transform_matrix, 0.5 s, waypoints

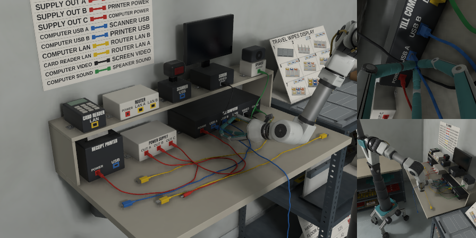R 513 -580 880, 86 -40 -31, -22 26 -94, 5, tips 0 -8 200, 8 4 201, -7 5 201. Base. Camera 107 860 1621, 35 -84 -42, -93 -38 -1
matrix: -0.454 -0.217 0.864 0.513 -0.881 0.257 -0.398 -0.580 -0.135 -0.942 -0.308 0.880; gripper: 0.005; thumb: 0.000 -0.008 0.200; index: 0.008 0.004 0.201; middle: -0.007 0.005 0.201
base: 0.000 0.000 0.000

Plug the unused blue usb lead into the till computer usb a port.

gripper: 0.000; thumb: 0.000 -0.003 0.199; index: -0.002 -0.002 0.197; middle: -0.001 0.001 0.199
